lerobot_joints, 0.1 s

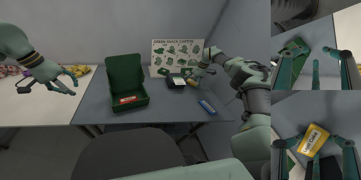R joints 91 49 -101 43 -113 100 20, 576 -537 821, 0 0 -100, -55 84 0, 67, tips 0 -45 147, 34 21 146, -34 21 146. L joints 93 57 -66 114 -116 122 113, 436 245 1001, 7 -25 -97, -8 96 -25, 44, tips 0 29 146, 27 -15 147, -26 -15 146. Torso joints 268. Base. Head -8 46. Camera 106 -12 1304, 68 -10 -72, -14 -99 0
{"right_j1.pos": 90.7, "right_j2.pos": 49.5, "right_j3.pos": -101.0, "right_j4.pos": 43.5, "right_j5.pos": -112.7, "right_j6.pos": 99.6, "right_j7.pos": 19.7, "right_grip.pos": 47, "right_thumb_x.pos": 0.0, "right_thumb_y.pos": -45.4, "right_thumb_z.pos": 146.5, "right_index_x.pos": 34.1, "right_index_y.pos": 20.6, "right_index_z.pos": 146.2, "right_middle_x.pos": -33.7, "right_middle_y.pos": 21.0, "right_middle_z.pos": 146.2, "left_j1.pos": 92.9, "left_j2.pos": 56.9, "left_j3.pos": -66.2, "left_j4.pos": 113.6, "left_j5.pos": -115.7, "left_j6.pos": 122.3, "left_j7.pos": 113.4, "left_grip.pos": 31, "left_thumb_x.pos": 0.0, "left_thumb_y.pos": 29.5, "left_thumb_z.pos": 146.1, "left_index_x.pos": 26.6, "left_index_y.pos": -15.4, "left_index_z.pos": 146.6, "left_middle_x.pos": -25.6, "left_middle_y.pos": -15.0, "left_middle_z.pos": 146.3, "t1.pos": 267.7, "forward.pos": 0.0, "left.pos": 0.0, "turn_left.pos": 0.0, "pan.pos": -7.9, "tilt.pos": 46.1}

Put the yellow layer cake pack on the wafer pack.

{"right_j1.pos": 98.3, "right_j2.pos": 56.8, "right_j3.pos": -103.1, "right_j4.pos": 58.1, "right_j5.pos": -116.2, "right_j6.pos": 105.0, "right_j7.pos": 24.4, "right_grip.pos": 37, "right_thumb_x.pos": 0.0, "right_thumb_y.pos": -34.0, "right_thumb_z.pos": 144.9, "right_index_x.pos": 30.9, "right_index_y.pos": 13.0, "right_index_z.pos": 145.1, "right_middle_x.pos": -30.5, "right_middle_y.pos": 13.2, "right_middle_z.pos": 145.2, "left_j1.pos": 93.0, "left_j2.pos": 57.0, "left_j3.pos": -66.2, "left_j4.pos": 113.7, "left_j5.pos": -115.7, "left_j6.pos": 122.3, "left_j7.pos": 113.5, "left_grip.pos": 31, "left_thumb_x.pos": 0.0, "left_thumb_y.pos": 29.5, "left_thumb_z.pos": 146.0, "left_index_x.pos": 26.3, "left_index_y.pos": -15.3, "left_index_z.pos": 146.5, "left_middle_x.pos": -26.1, "left_middle_y.pos": -15.6, "left_middle_z.pos": 146.7, "t1.pos": 267.8, "forward.pos": 0.0, "left.pos": 0.0, "turn_left.pos": 0.0, "pan.pos": -7.9, "tilt.pos": 46.0}
